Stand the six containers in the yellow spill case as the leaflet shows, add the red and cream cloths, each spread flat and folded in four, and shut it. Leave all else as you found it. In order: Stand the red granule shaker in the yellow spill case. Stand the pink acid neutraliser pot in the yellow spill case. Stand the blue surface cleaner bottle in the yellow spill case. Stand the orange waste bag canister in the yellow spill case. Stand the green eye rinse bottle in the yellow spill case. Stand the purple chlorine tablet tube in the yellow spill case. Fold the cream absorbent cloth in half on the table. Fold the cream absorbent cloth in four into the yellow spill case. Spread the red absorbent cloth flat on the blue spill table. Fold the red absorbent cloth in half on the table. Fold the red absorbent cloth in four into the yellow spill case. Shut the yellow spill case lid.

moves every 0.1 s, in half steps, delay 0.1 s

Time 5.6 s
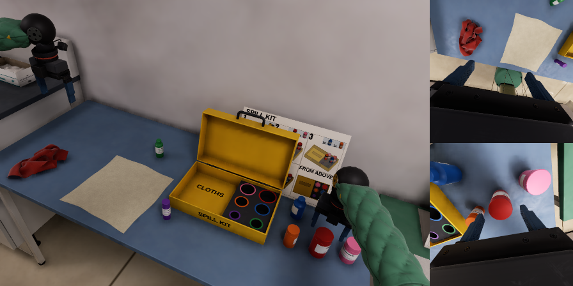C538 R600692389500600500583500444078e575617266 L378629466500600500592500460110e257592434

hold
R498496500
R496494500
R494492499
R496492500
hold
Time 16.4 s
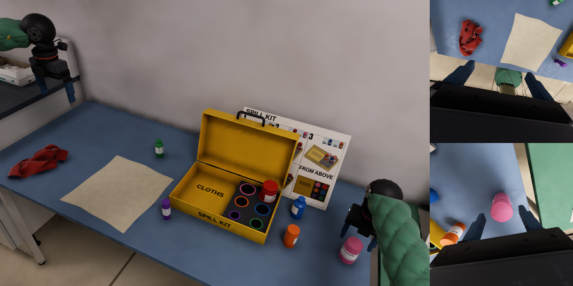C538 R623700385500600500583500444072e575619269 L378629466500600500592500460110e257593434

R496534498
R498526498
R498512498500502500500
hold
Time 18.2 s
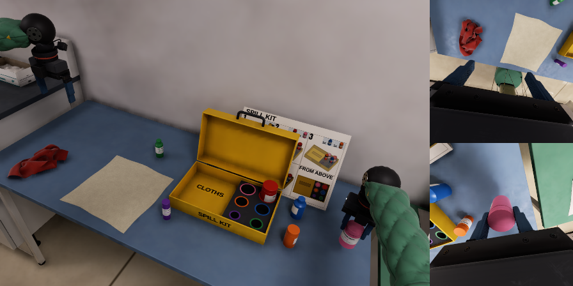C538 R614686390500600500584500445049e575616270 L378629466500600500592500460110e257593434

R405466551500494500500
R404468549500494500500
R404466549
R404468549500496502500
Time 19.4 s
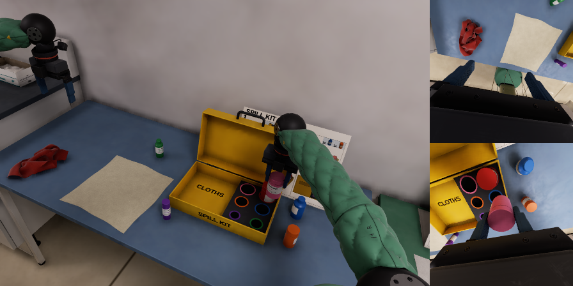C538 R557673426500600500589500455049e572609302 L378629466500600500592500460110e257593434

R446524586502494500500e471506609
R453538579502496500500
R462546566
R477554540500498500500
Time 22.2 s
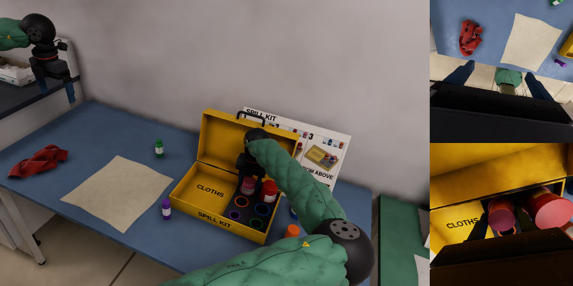C538 R545704447501600500591500459059e565620324 L378629467500600500592500460110e256592434

hold
hold
hold
hold
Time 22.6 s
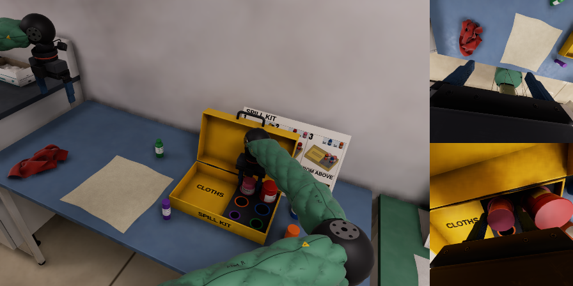C538 R545704447500600500591500459059e565620324 L378629467500600500592500460110e257592434

R498466498
R498434498
R500404498
R505394495500500500506e498460504
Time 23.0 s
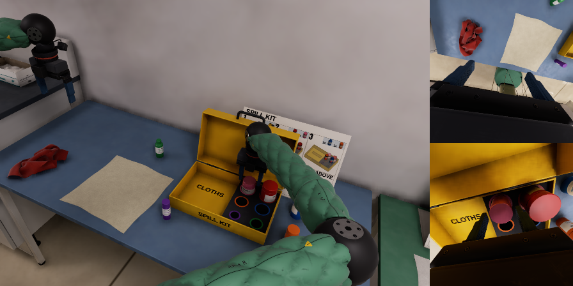C538 R545693447500600500591500459059e566616322 L378629467500600500592500460110e256592434

R520394488
R541404481500504500500
R568434468500508500500
R589460458500512500500
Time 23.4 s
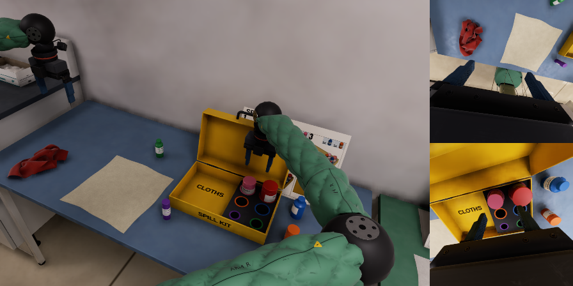C538 R553674443500600500590500457065e568609316 L377629467500600500592500460110e257592434

R598484453500512500500
R600492453500512500500e509504473
R600498451500512500500e507500471
R596500453500510500500
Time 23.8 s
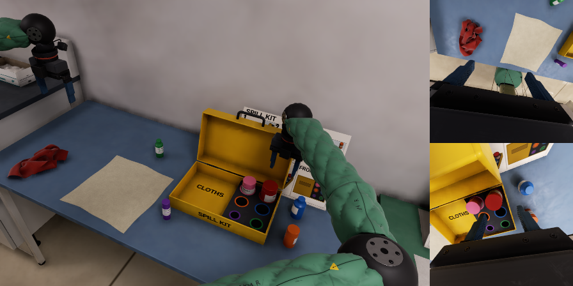C538 R575672434500600500586500449065e571608306 L378629466500600500592500460110e256591434

R587516458500510500500
R572534466500508498500
R543564477500506498500
R517576490
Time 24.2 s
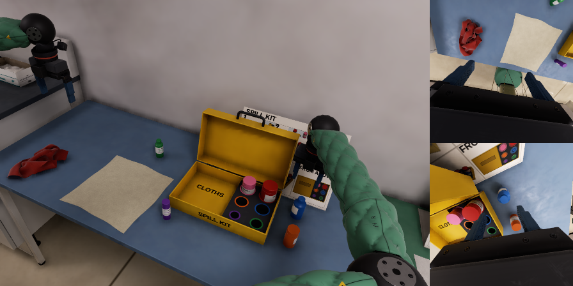C538 R590680427500600500583500444065e572612301 L378629466500600500592500460110e257592434

R502572498
R498552500
R496526498
hold
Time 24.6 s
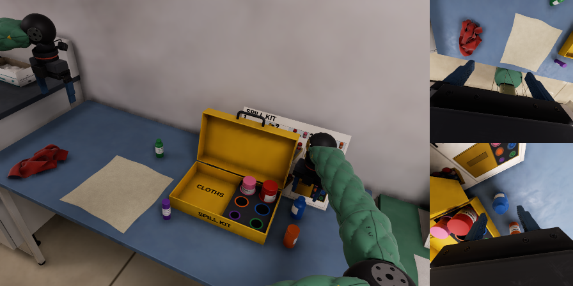C538 R591693427500600500583500444065e572617301 L378629467500600500592500460110e257592434

hold
hold
hold
hold
R496498502
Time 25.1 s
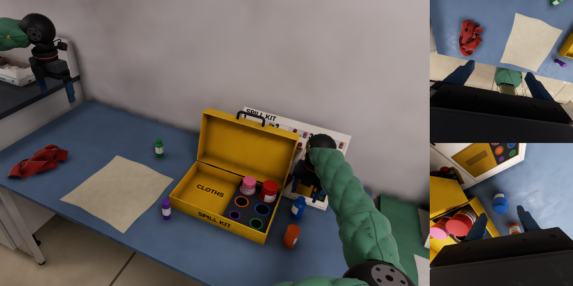C538 R591692427500600501583500444065e572617301 L378629466500600500592500460110e257592434

hold
hold
hold
R496516500498500500500e495506528
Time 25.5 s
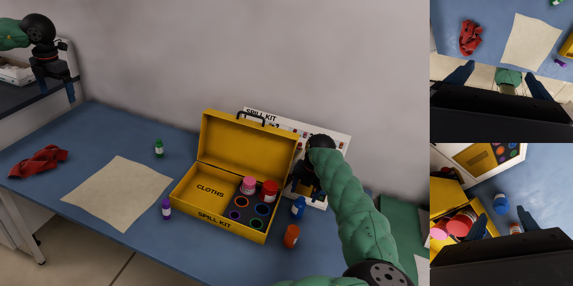C538 R590693427500600500583500444065e572617302 L378629466500600500592500460110e257592434

R494538499e494512532
R494552501
R496554500
R498546500
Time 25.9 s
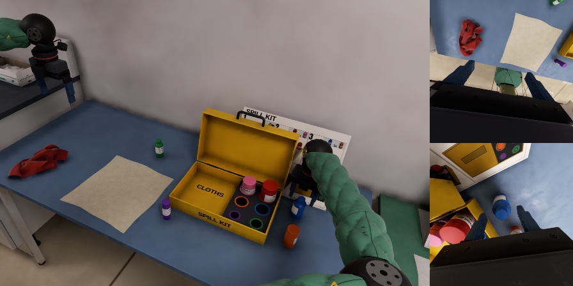C538 R590702427500600499583499444065e572620304 L378629467500600500592500460110e257592434

R498538498
R498520498
R498504498
hold
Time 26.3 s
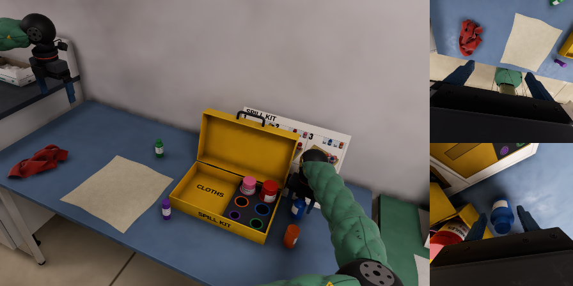C538 R590709427500600499583500444065e571622305 L378629466500600500592500460110e257592434

R498496498500500500469
hold
hold
hold
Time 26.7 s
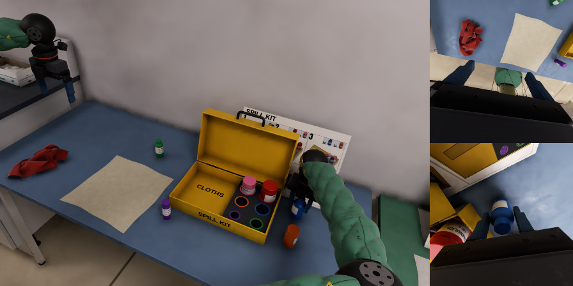C538 R590709427500600499583500444043e571622305 L378629466500600500592500460110e257592434

hold
hold
R498466498
R496434498
R486412498500502500500
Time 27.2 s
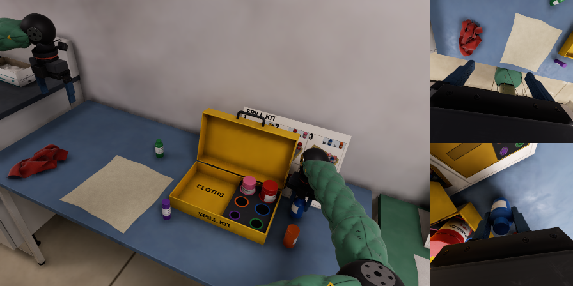C538 R590703427500600500583500444043e572620303 L378629467500600500592500460110e257592434

R474414497500506500500
R462432496500520500500e499478508
R451454492500532500500e499482506 Le513504510
R443474491500536500500e499492508
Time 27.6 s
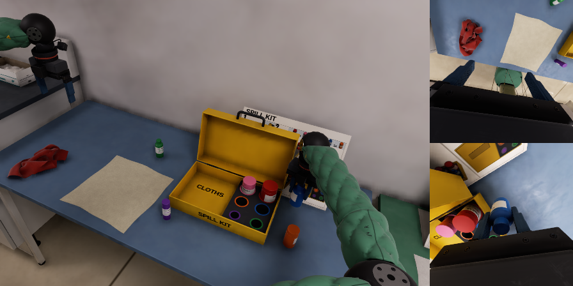C538 R583689426500600500574500433043e572614300 L378628466500600500592500460110e256591434

R439480491500538500500e498498504
R434476492502538502500
R435480490500538502500
R435476490500538500500
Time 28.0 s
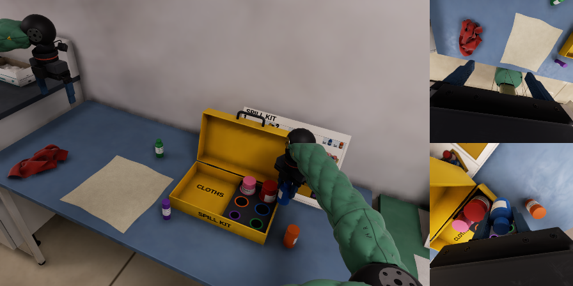C538 R570686424500600500553500415043e573613298 L378629467500600500592500460110e257593434

R433482490500538500500
R439490491500534500500
R451504492500530500500
R468530494500518500500
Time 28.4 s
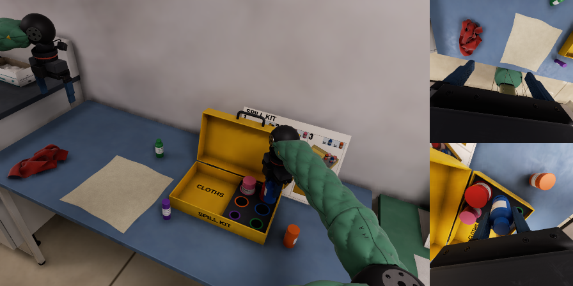C538 R557685423501600500530500405043e573613297 L378629466500600500592500460110e257593434

R486548498e497516522
R496548500e495516522
R500530500e498510518
R498514496
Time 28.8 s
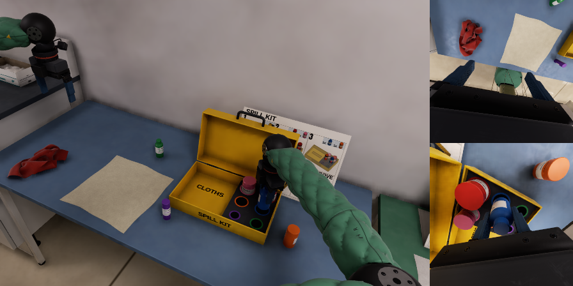C538 R556695423500600500528500404043e573616298 L378630466500600500592500460110e257592434

hold
hold
R498496500
hold
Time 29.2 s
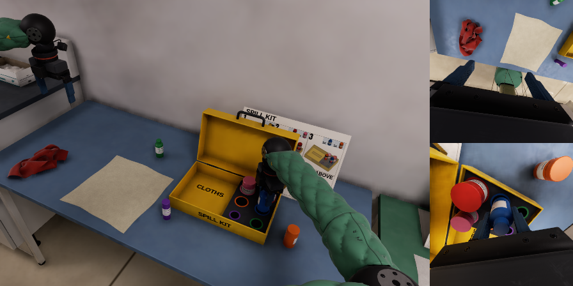C538 R556695423500600500528500404043e573615298 L378629466500600500592500460110e256591434

hold
hold
hold
R498494496
hold
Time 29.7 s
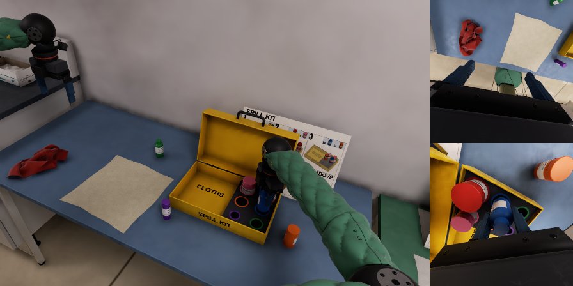C538 R556695422500600500528500404043e573615298 L378629466500600500592500460110e256591434

hold
hold
R498500502
R498506502
R498514502
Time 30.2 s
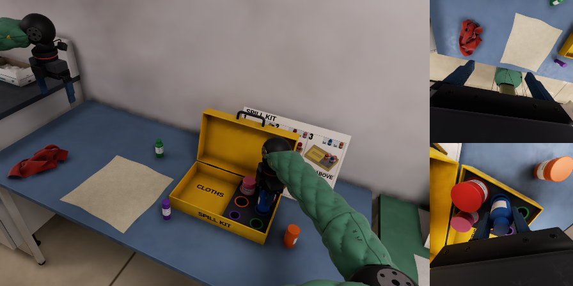C538 R556695423500600500528500404043e573616299 L378629466500600500592500460110e256591434

R498522500
R498532498
R498538498
R498534498
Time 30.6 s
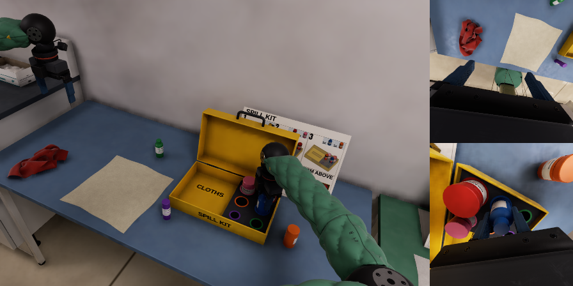C538 R556702423500600500528500404043e572618300 L378629466500600500592500460110e256591434

R498526498500500500511
R500512498
hold
hold
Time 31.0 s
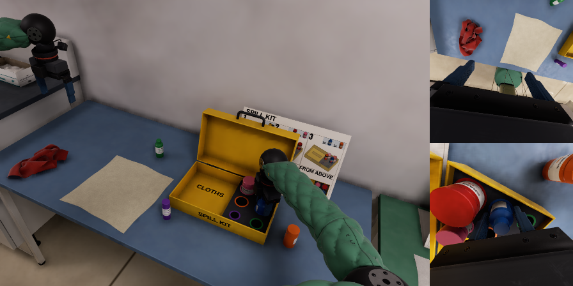C538 R556706423500600500528500404054e572620300 L378629466500600500592500460110e256591434

hold
hold
R498468500
R498436498
R501410494
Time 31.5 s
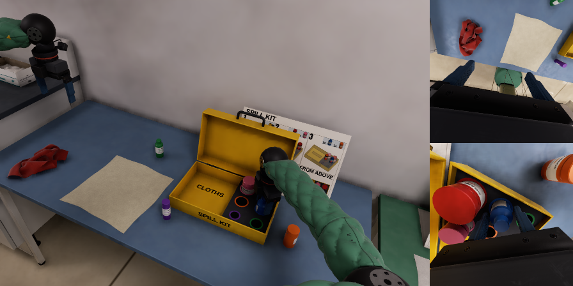C538 R556701423500600500528500404054e573618299 L378629467500600500592500460110e256591434

R505404489500498500508
R512424479500490500500
R522446470500482500500
R528472463500472500500
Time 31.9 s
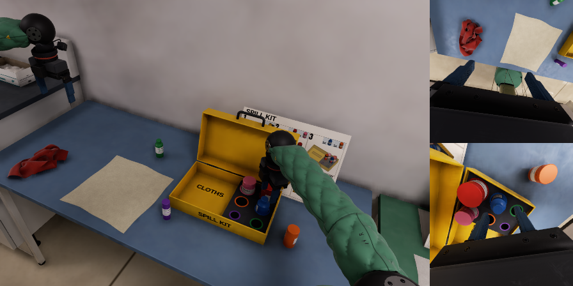C538 R559685419500600500534500406054e574614293 L378629466500600500592500460110e256591434

R531486459500466500500
R534498454500464500500
R534500452500464500500
R536502450500464500500
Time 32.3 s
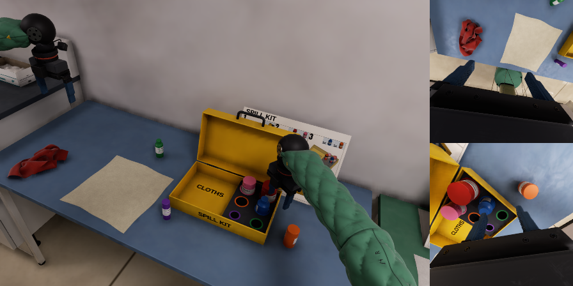C538 R566684410500600501557501418062e575614283 L378629466500600500592500460110e256591434

R538502450500464500500
R538504450500462500500
R536506450500464500500
R527520461500472500500
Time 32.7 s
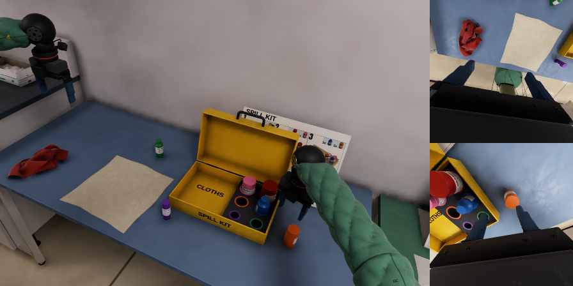C538 R574686400500600501577501436062e575615273 L378629466500600500592500460110e256591434

R520536470498480500500
R510544485498490500500
R502540496500496498500
R498526500
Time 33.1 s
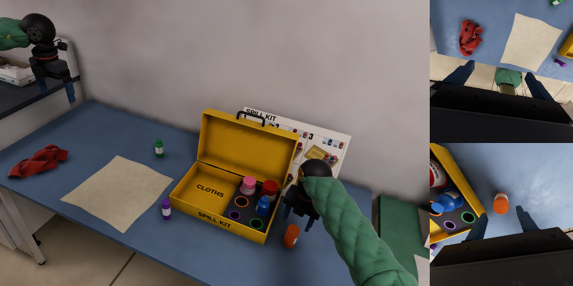C538 R577695396500600500583500444062e575618270 L378629466500600500592500460110e257591434

hold
hold
hold
hold
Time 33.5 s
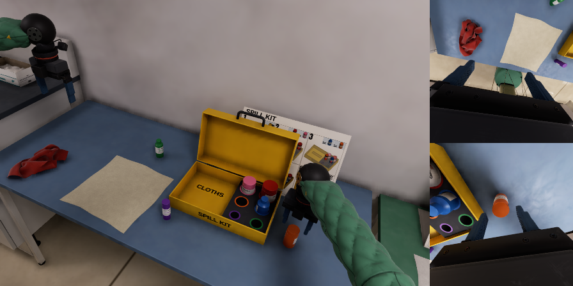C538 R577696396500600500583500444062e575618270 L378629466500600500592500460110e257591434

hold
hold
R498496502
hold
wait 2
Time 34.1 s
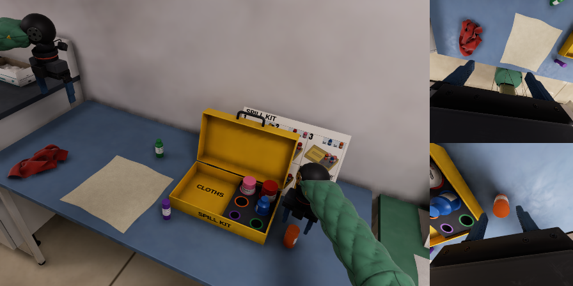C538 R577696396500600500583500444062e575618271 L378629466500600500592500460110e257591434

R496520498e500518516
R496542500
R496552500
R498542500
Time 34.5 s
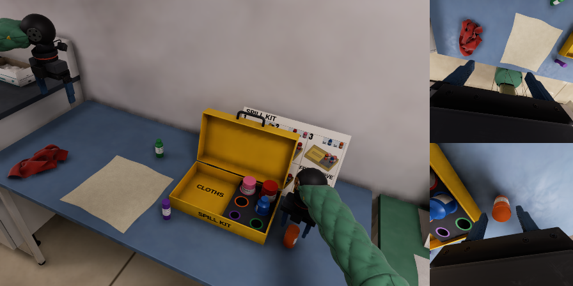C538 R577703397500600500583500444062e575622272 L378629467500600500592500460110e257592434

R498528498
hold
R496496500500500500500
R496494500500500500469
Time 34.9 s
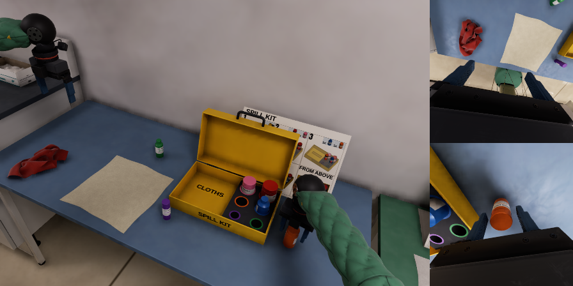C538 R577707396500600500583500444062e575623272 L378629466500600500592500460110e257592434

hold
hold
hold
hold
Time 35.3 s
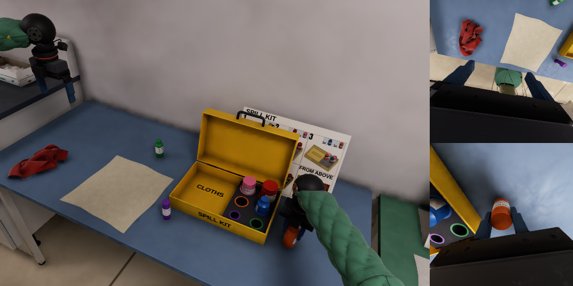C538 R577707396500600500583500444039e575623272 L378629466500600500592500460110e257592434

hold
hold
R498496498500500500490
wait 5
R496468500
R494436499
R484410502
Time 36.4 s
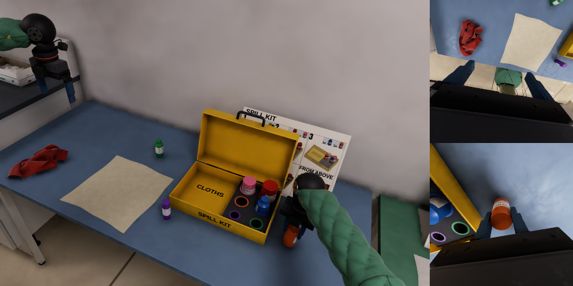C538 R577701397500600500583500444039e575621271 L378629467500600500592500460110e257592434

R469406506498498500500
R440420513498494500500e501478528 Le511502507
R415442522500492500500e500482538
R406458533500490500500e500490552
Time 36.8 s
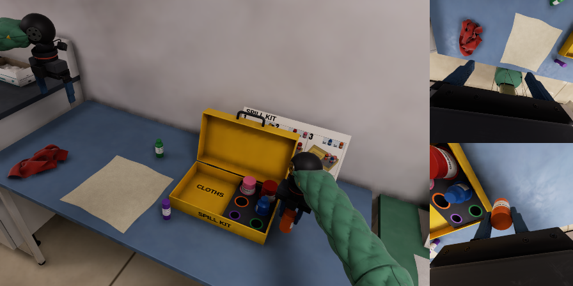C538 R566686399500600500585500447039e575617273 L378629466500600500592500460110e257592434

R406468543500490500500e498496566
R417476559500490500500e496494582
R425484572500490500500e492494600 Le509498505
R438490585500490500500
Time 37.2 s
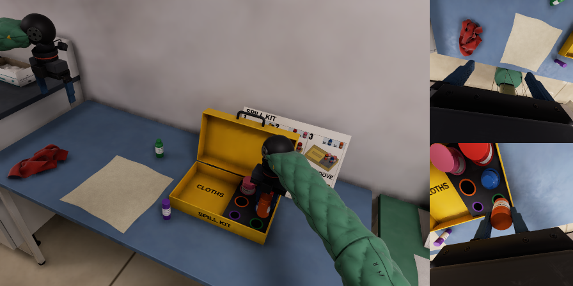C538 R548681411500600500588500453039e574615288 L378629466500600500592500460110e257591434

R447498588500490500500
R454506585500492500500
R459522574500494500500
R475540541502496500500
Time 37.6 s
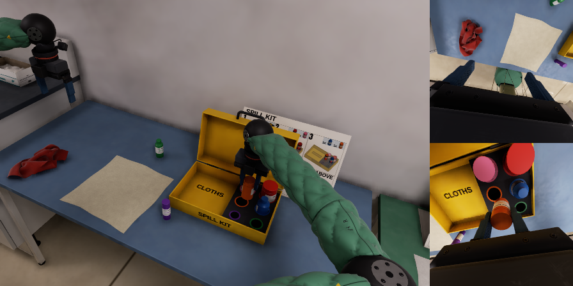C538 R539683427500600499591499458039e572615303 L378629467500600500592500460110e257591434

R490550513
R500544498e496514516
R502528496e496510518 Le511508509
R500510498
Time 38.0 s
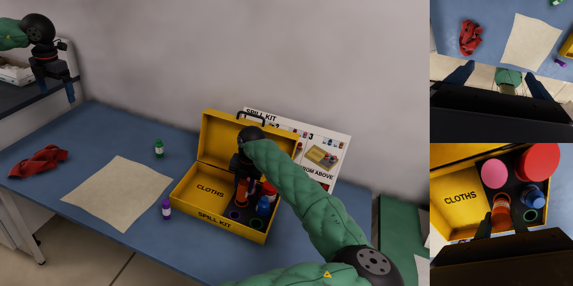C538 R537693431500600500591500459039e570619309 L378629466500600500592500460110e257592434

R500502498
hold
hold
hold
R498496498
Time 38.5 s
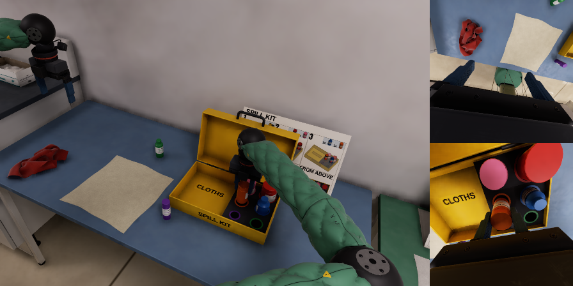C538 R537693431500600500591500459039e570619309 L378629467500600500592500460110e256592434

hold
R498496496
hold
hold
R500498498
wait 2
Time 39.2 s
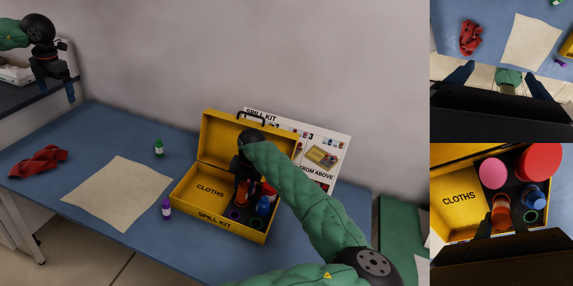C538 R537693431500600500591500459039e570619309 L378629467500600500592500460110e257592434

R500500502
R502504502
R502512502
R500520500
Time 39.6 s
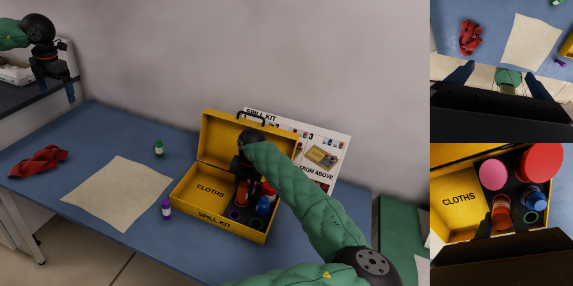C538 R538695431500600500591500459039e570620310 L378629467500600500592500460110e257592434

R498532498
R498540498
R500538498
R500526498500500500511
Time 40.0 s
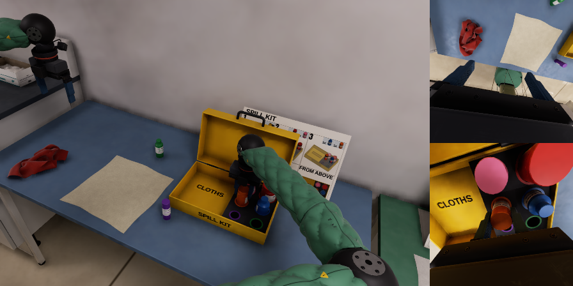C538 R538701431500600500591500459039e570623310 L378629467500600500592500460110e257592434

R498512498
hold
hold
hold
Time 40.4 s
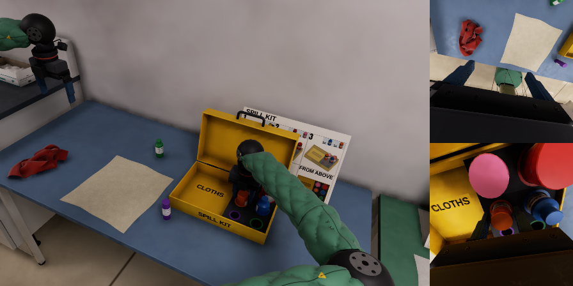C538 R538705431500600500591500459050e570624311 L378629466500600500592500460110e257592434

hold
R500468498
R498438500500500500506
R487414509e496470518
R472412519e492466535
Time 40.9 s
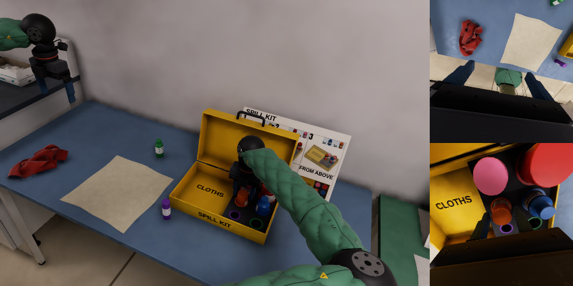C538 R538697432500600500591500459056e570620310 L378629467500600500592500460110e256592434

R449434540500502498500
R429468558500506498500
R418488567500506500500
R418494567500504500500
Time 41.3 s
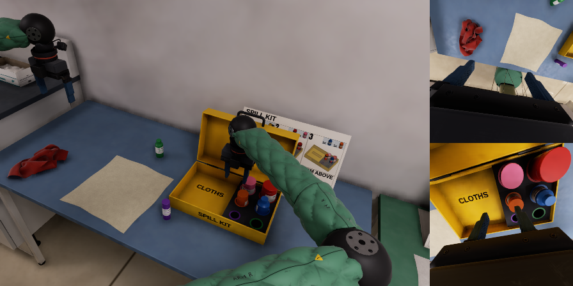C538 R526686441501600500590499457056e565617324 L377629467500600500592500460110e257592434

R418492567500504500500
R416492565500506500500e452504597
R414494566502506500500e446500596
R418494567502504500500
